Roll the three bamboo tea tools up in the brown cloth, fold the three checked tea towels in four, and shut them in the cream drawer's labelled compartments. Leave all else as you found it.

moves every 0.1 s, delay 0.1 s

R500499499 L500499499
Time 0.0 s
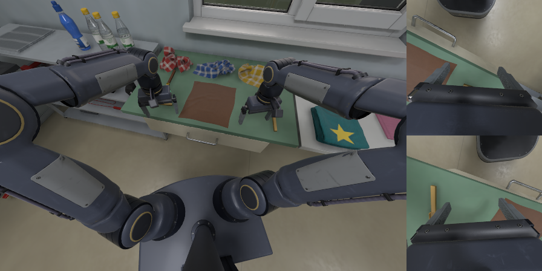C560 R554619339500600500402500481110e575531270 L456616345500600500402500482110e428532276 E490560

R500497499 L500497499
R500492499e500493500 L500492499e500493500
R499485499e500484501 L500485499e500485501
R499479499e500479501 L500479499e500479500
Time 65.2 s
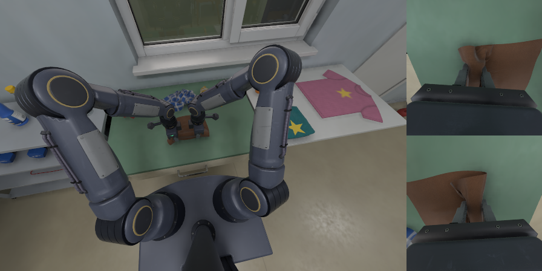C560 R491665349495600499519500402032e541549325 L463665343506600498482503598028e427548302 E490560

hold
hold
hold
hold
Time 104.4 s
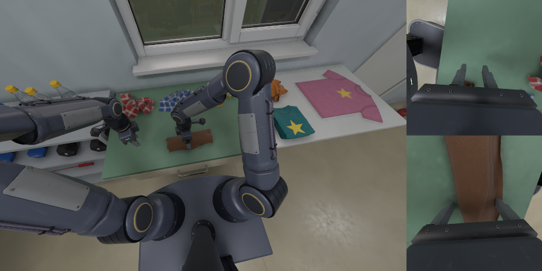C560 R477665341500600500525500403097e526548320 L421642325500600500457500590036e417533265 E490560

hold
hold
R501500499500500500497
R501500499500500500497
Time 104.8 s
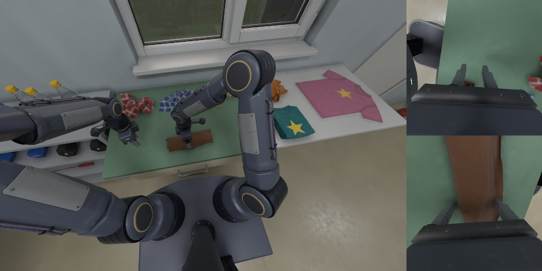C560 R477665341500600500525500403093e526548321 L421642325500600500457500590036e417533265 E490560

hold
R500499499500500500497
hold
hold
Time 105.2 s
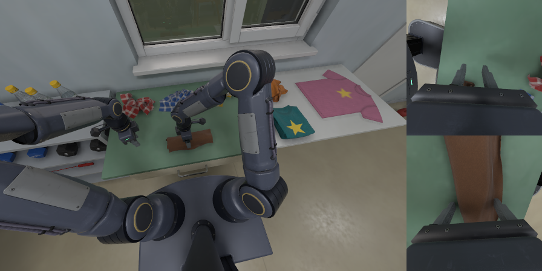C560 R477666341500600500525500403088e526548321 L421642325500600500457500590036e417533264 E490560

R501499499500500500497
hold
R501499500500500500497
hold
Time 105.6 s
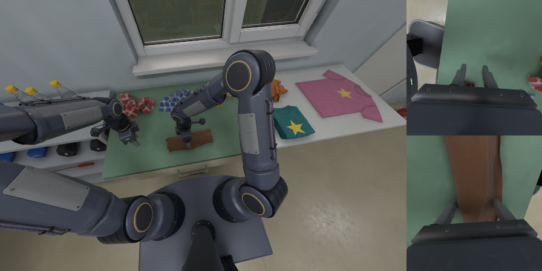C560 R477665340501600500525500403082e526548321 L421642325500600500457500590036e417533265 E490560

R501500499500500500497
hold
R500499499500500500497
R500499500
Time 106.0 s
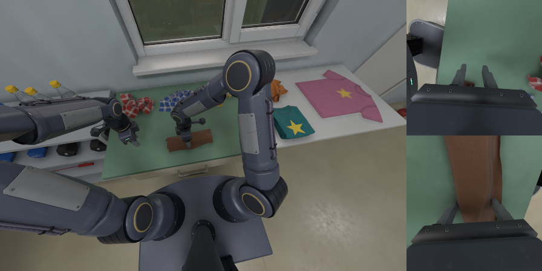C560 R477666341501600500525500403076e526548321 L421642325500600500457500590036e417533265 E490560

hold
hold
R501499499500500501497
hold
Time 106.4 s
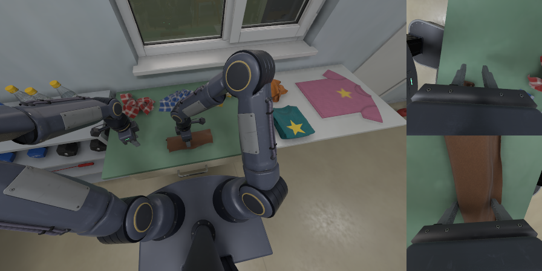C560 R477665341501600500525500403073e526549321 L421642325500600500457500590036e417533264 E490560

R501500499500500500497
hold
R500499500501500500497
hold
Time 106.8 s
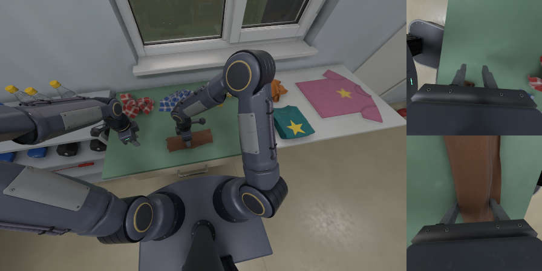C560 R477666341500600500525500403067e526549321 L421642325500600500457500590036e417533264 E490560

R501499499500500500497
hold
R501500499500500500497
hold
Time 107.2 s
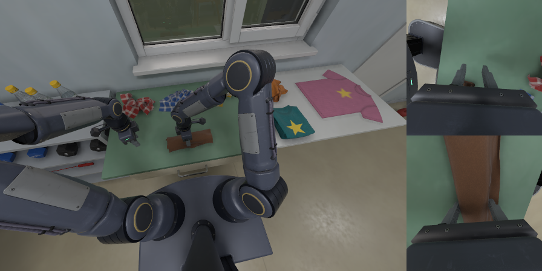C560 R477665341500600500525500403061e526548321 L421642325500600500457500590036e417533264 E490560

hold
R500499500500500500497
hold
R501499499500500500497
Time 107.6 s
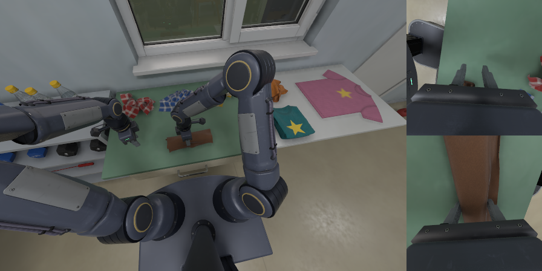C560 R477665341500600500525500403058e526548321 L421642325500600500457500590036e417533265 E490560

R501500499
R501500499500500500497
hold
R501499499500500500497
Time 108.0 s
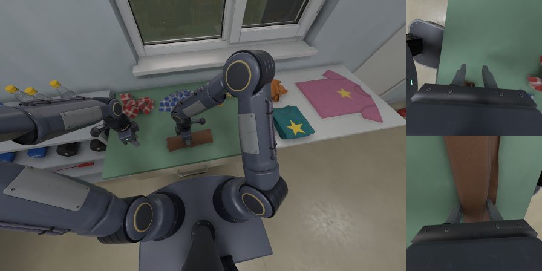C560 R477666341501600500525500403052e526549321 L421642325500600500457500590036e417533264 E490560

hold
R500499500500500501497
hold
R501499499500500500497
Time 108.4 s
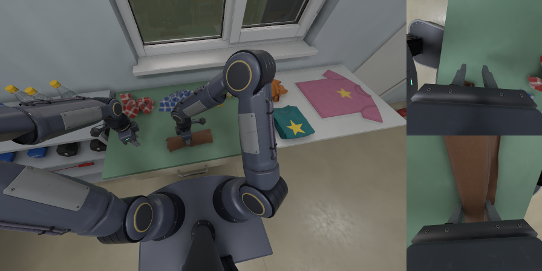C560 R477665341500600500525500403046e526548321 L421642325500600500457500590036e417533265 E490560

hold
R501500499501500500497
R500500500
hold
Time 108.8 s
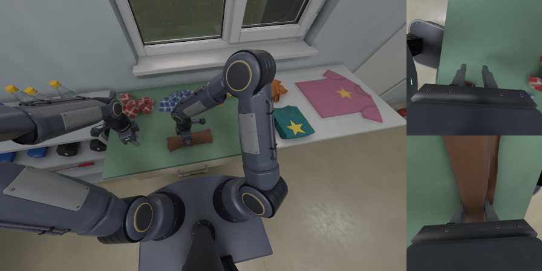C560 R477666340500600500525500403040e526548320 L421642325500600500457500590036e417533265 E490560

hold
hold
R501499499
hold
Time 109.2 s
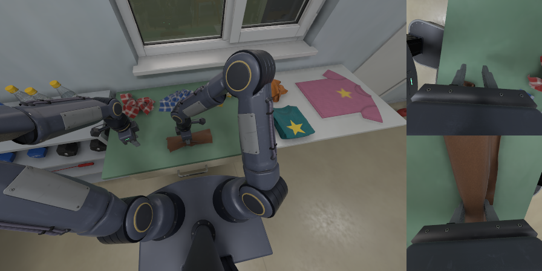C560 R477665341500600500525500403040e526548320 L421642325500600500457500590036e417533265 E490560

hold
hold
hold
hold
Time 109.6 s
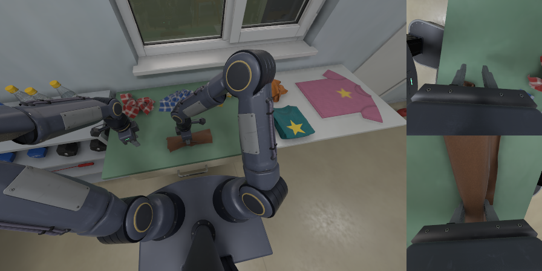C560 R477665341500600500525500403040e526548320 L421642325500600500457500590036e417533265 E490560

hold
hold
hold
hold
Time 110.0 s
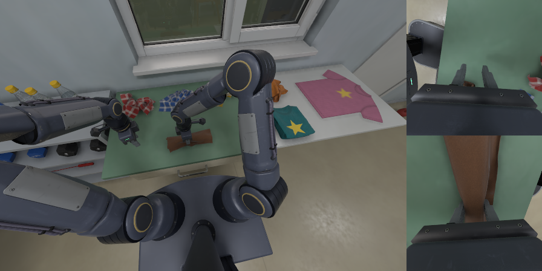C560 R477665341500600500525500403040e526548320 L421642325500600500457500590036e417533265 E490560

hold
hold
hold
hold
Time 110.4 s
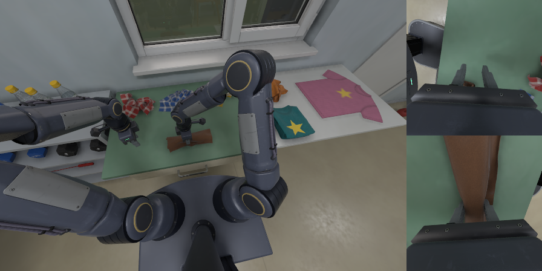C560 R477665341500600500525500403040e526548320 L421642325500600500457500590036e417533265 E490560

hold
hold
hold
hold
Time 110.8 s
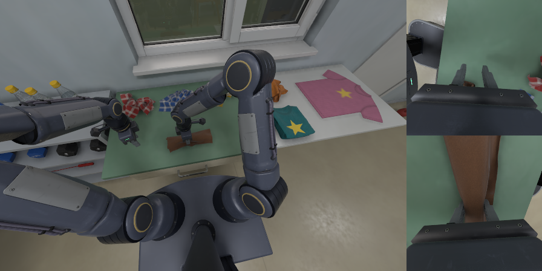C560 R477665341500600500525500403040e526548320 L421642325500600500457500590036e417533265 E490560

hold
hold
hold
hold
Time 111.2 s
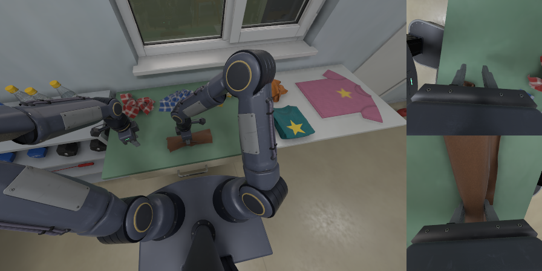C560 R477665341500600500525500403040e526548320 L421642325500600500457500590036e417533265 E490560

hold
hold
hold
hold
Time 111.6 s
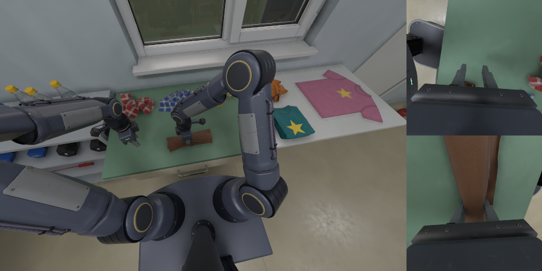C560 R477665341500600500525500403040e526548320 L421642325500600500457500590036e417533265 E490560

hold
hold
hold
hold
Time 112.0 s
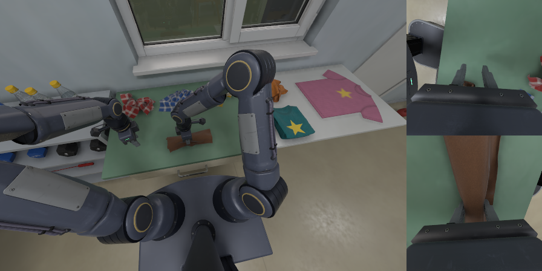C560 R477665341500600500525500403040e526548320 L421642325500600500457500590036e417533265 E490560

hold
hold
hold
hold
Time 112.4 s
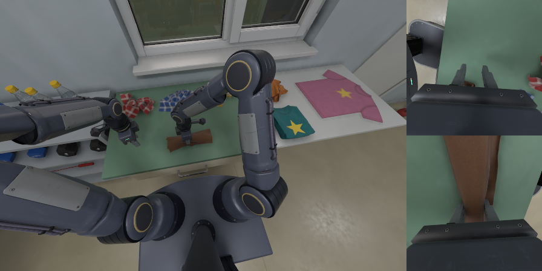C560 R477665341500600500525500403040e526548320 L421642325500600500457500590036e417533265 E490560

hold
hold
hold
hold
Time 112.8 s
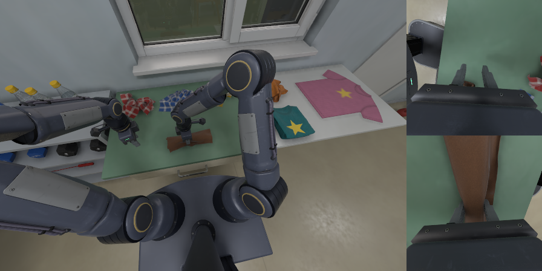C560 R477665341500600500525500403040e526548320 L421642325500600500457500590036e417533265 E490560

hold
hold
hold
hold
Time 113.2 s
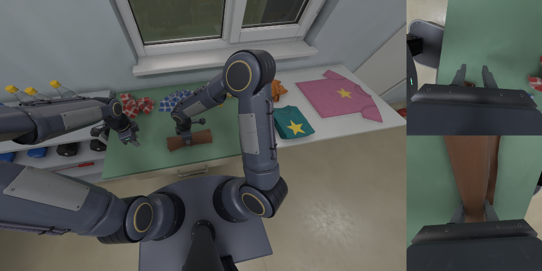C560 R477665341500600500525500403040e526548320 L421642325500600500457500590036e417533265 E490560

hold
R501500499500500500497
hold
hold
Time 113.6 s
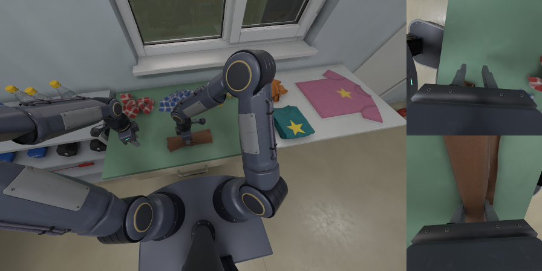C560 R477666341500600500525500403040e526548320 L421642325500600500457500590036e417533265 E490560

hold
R500499500
R500499500500500500497
hold
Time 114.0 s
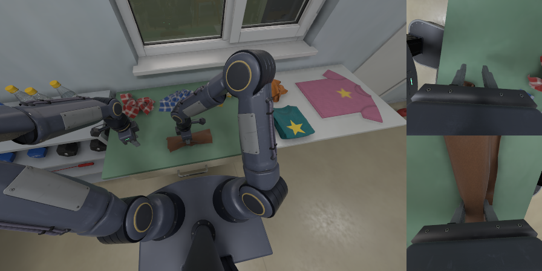C560 R477665341500600500525500403037e526548320 L421642325500600500457500590036e417533265 E490560

hold
R501500499
hold
hold
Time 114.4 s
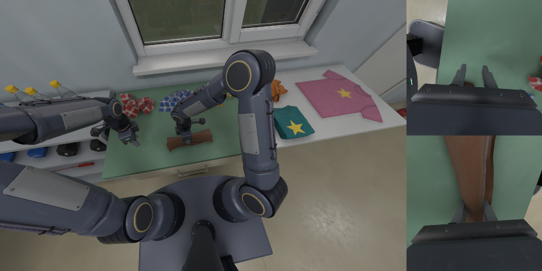C560 R477665341500600500525500403037e526548320 L421642325500600500457500590036e417533265 E490560

hold
R501500499500500500497
hold
hold
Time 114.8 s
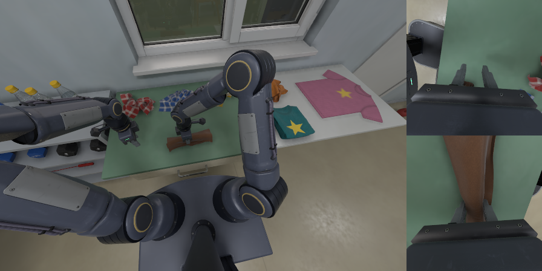C560 R477665340500600500525500403037e526548320 L421642325500600500457500590036e417533265 E490560

R500500500
hold
hold
hold
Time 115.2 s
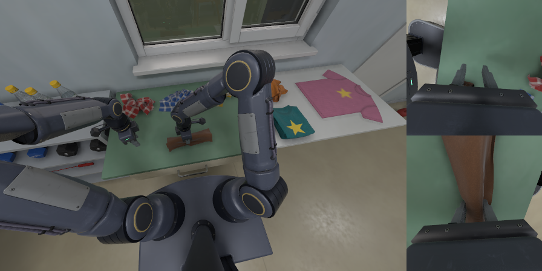C560 R477665341500600500525500403036e525548321 L421642325500600500457500590036e417533265 E490560

hold
hold
hold
hold
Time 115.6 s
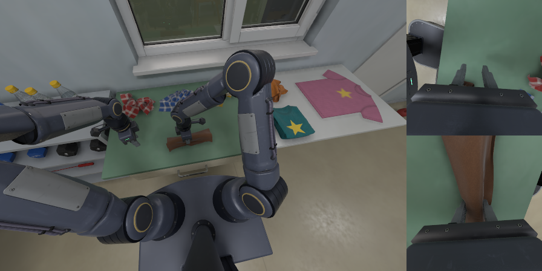C560 R477665341500600500525500403036e525548321 L421642325500600500457500590036e417533265 E490560

hold
hold
hold
hold
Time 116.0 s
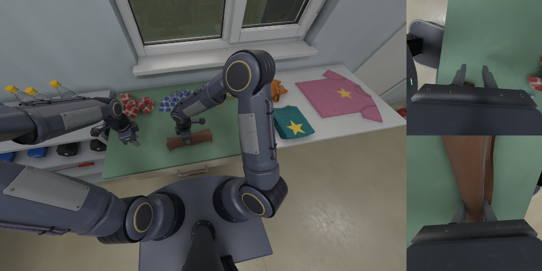C560 R477665341500600500525500403036e525548321 L421642325500600500457500590036e417533265 E490560

hold
hold
hold
R502498500
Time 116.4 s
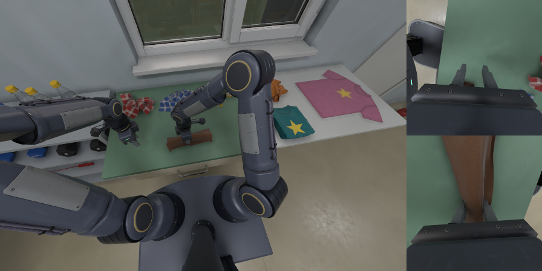C560 R477665341500600500525500403036e525548321 L421642325500600500457500590036e417533265 E490560

R503496500
R504494500500501500500
R505492500
R505490500500502500500
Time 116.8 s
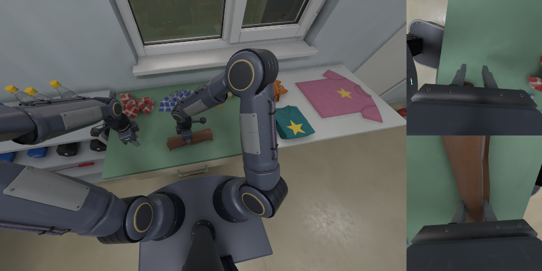C560 R478664341500600500524500403036e527548320 L421642325500600500457500590036e417533265 E490560

R506489500
R506489501500502500500
R506490501500502500500
R506490501500502500500
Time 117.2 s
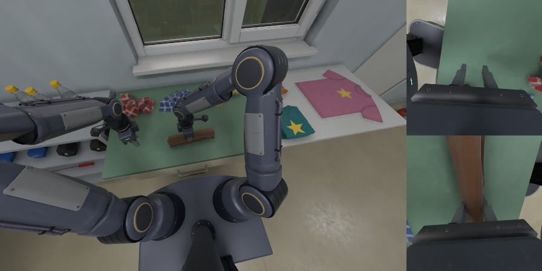C560 R480659342500600500521500402035e530545318 L421642325500600500457500590036e417533265 E490560

R506490500
R505491500500501500500
R504492500500501500500
R503494501500501500500
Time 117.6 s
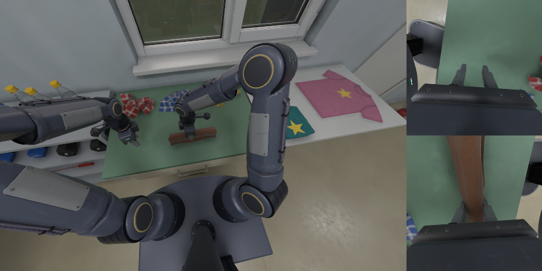C560 R483656342501600500519500402035e533543317 L421642325500600500457500590036e417533265 E490560

R503495500
hold
hold
hold
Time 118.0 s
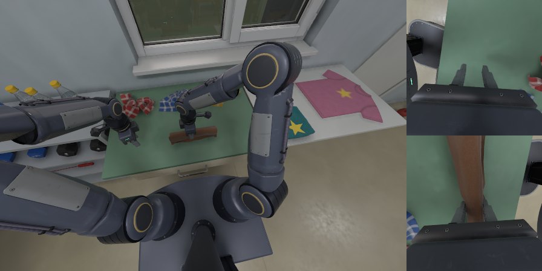C560 R483654342501600500519500402035e535542316 L421642325500600500457500590036e417533265 E490560

hold
hold
hold
hold
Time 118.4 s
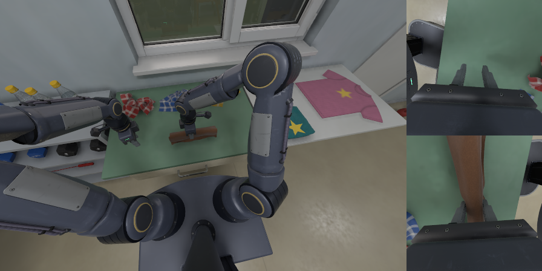C560 R483654342501600500519500402035e534543316 L421642325500600500457500590036e417533265 E490560

hold
hold
hold
hold
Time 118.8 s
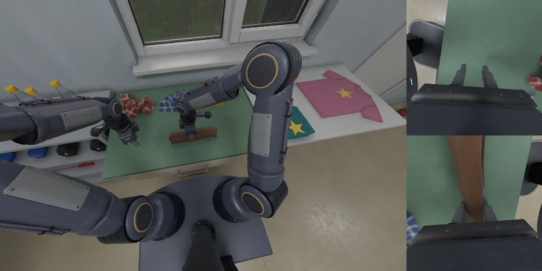C560 R483654342501600500519500402035e534543316 L421642325500600500457500590036e417533265 E490560

R507499501501503501500
R514498503501506501500
R521498505500508500500
R525498506500509500500
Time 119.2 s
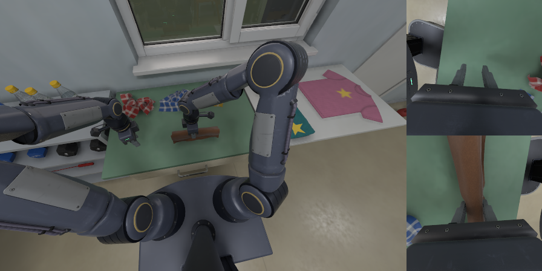C560 R487654343500600500513500401035e536542315 L421642325500600500457500590036e417533265 E490560

R528497507500511500500
R533497508500512500500
R535497509500513500500
R537497510500514500500
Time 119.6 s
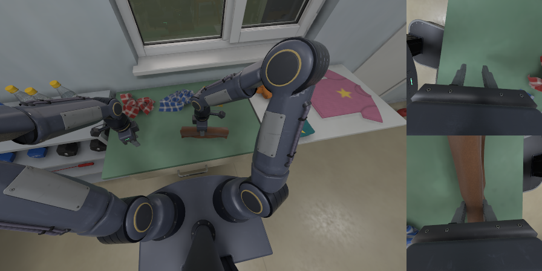C560 R500653347500600500497500400035e544540313 L421642325500600500457500590036e417533265 E490560

R539497510500515499500
R541497510500516499500
R541497510500516500500
R539498510500515500500
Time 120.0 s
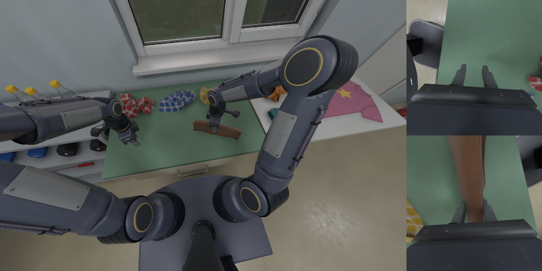C560 R517652352500600500473500404035e552538310 L421642325500600500457500590036e417533265 E490560

R538498509500515500500
R537498509500515500500
R536498509501515499500
R533499508501514499500
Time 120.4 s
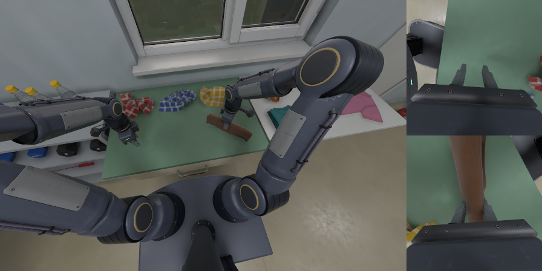C560 R533652356500600500452500412035e559538308 L421642325500600500457500590036e417533265 E490560

R532499507500515500500
R532499507500515500500
R532500507500515500500
R532500508500516500500
